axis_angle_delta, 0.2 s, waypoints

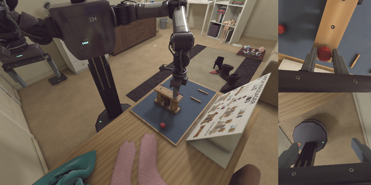R 368 -249 397, 0 0 -100, 0 -100 0, 110. L 501 315 157, 0 0 -100, -56 83 0, 31. Base. Camera 901 -57 662, -68 26 -68, 43 90 -9

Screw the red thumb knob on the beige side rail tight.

right position: 0.0 0.0 0.0
left position: 0.0 0.0 0.0; rotation: -0.07 0.05 -1.00 0.1; gripper: 0.0
base: 0.0 0.0 0.0
